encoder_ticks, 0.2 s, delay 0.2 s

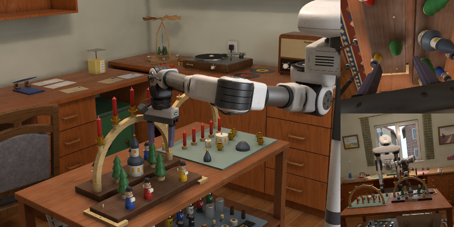R joints -76 102 89 109 80 86 58, 686 175 157, 3 1 -100, 100 0 3, 65. Torso joints 635. Base. Camera -143 1484 706, 50 -82 -28, -86 -51 -3
1178,3208,3060,3285,2957,3029,2708,65,635,0,0,2048

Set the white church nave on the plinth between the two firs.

1266,3230,3050,3340,2930,3029,2565,65,635,0,0,2048
